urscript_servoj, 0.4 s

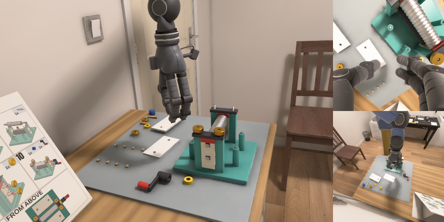R joints 114 19 -125 96 -61 20 51, 806 -62 147, -1 1 -100, -40 91 1, 32, tips 0 -28 177, 15 26 178, -15 27 178. Torso joints 717. Camera 778 612 429, 7 -92 -38, -100 -4 -8
servoj([1.9913, 0.3289, -2.1820, 1.6714, -1.0624, 0.3559, 0.8951])
rq_move(201)
set_thumb([0.000, -0.028, 0.177])
set_index([0.015, 0.026, 0.178])
set_middle([-0.015, 0.027, 0.178])
set_torso([0.717])

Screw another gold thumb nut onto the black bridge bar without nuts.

servoj([1.9273, 0.3536, -2.2083, 1.5349, -1.0738, 0.3502, 0.2176])
set_thumb([0.000, -0.027, 0.176])
set_middle([-0.015, 0.026, 0.178])
set_torso([0.716])
